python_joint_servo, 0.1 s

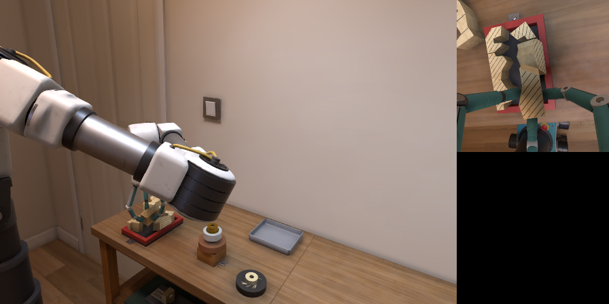R joints 52 49 -72 122 -120 79 8, 379 -76 889, 13 19 -97, -48 -85 -23, 31, tips 0 -24 199, 18 10 199, -19 10 199. Torso joints 448. Base. Camera -67 -821 1394, 70 64 -31, 68 -73 4
arm.servo_j([0.915, 0.860, -1.265, 2.132, -2.089, 1.383, 0.146])
arm.gripper.move(0.031)
arm.move_thumb(0.000, -0.024, 0.199)
arm.move_index(0.018, 0.010, 0.199)
arm.move_middle(-0.019, 0.010, 0.199)
torso.move(0.448)
base.move(0.000, 0.000, 0.000)

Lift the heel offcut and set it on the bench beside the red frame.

arm.servo_j([0.996, 0.811, -1.233, 1.962, -1.971, 1.424, -0.012])
arm.gripper.move(0.016)
arm.move_thumb(0.000, -0.019, 0.198)
arm.move_index(0.013, 0.006, 0.198)
arm.move_middle(-0.015, 0.007, 0.198)
